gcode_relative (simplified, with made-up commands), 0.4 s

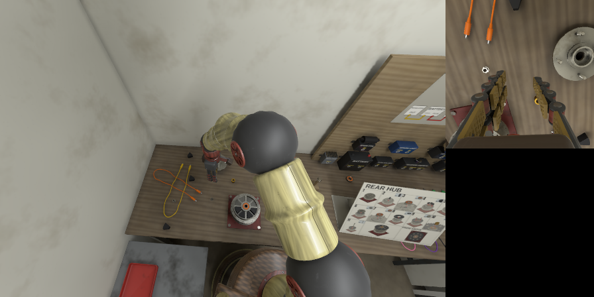R 422 406 127, -1 -2 -100, 99 10 -1, 43. Base. Camera 44 222 972, 53 19 -82, 35 -94 0

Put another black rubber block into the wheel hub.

G91 G1 X52.4 Y95.1 Z-17.8 A-0.2 B-0.1 C-14.3 S42.9
